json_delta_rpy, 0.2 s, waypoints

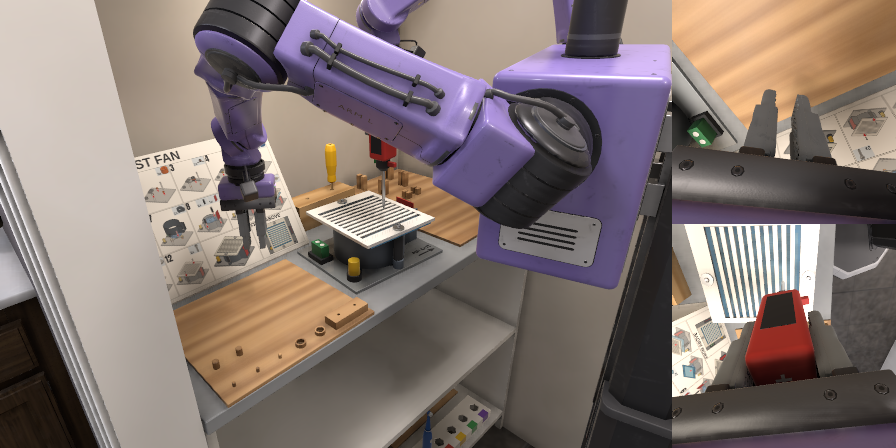R 392 -68 299, 0 1 -100, -98 18 0, 46. L 534 173 133, 0 0 -100, 80 59 0, 18. Base. Camera -16 702 522, 51 -74 -44, -84 -55 -5

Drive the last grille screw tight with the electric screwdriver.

{"right": {"position": {"x": -40.4, "y": 14.2, "z": -2.0}, "rotation": {"roll": 0.2, "pitch": 0.1, "yaw": 0.5}, "grip": 0.40}, "left": {"position": {"x": 0.7, "y": 0.3, "z": 0.2}, "rotation": {"roll": -0.2, "pitch": -0.1, "yaw": -0.3}}, "base": {"forward": 0.0, "left": 0.0, "turn_left": 0.1}}
